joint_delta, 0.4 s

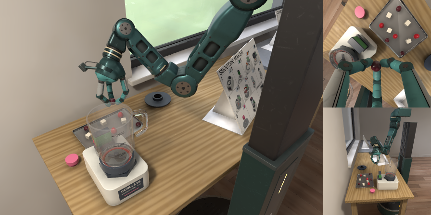R joints -39 21 116 41 -109 140, 345 309 239, -1 7 -100, 21 -98 -7, 18, tips 0 -20 152, 14 8 150, -14 8 150. Torso joints 825. Base. Camera -329 646 742, 62 -51 -59, -65 -76 -2

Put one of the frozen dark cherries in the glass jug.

R429578575582481650485t500508496i492494496m507496497 B500500500
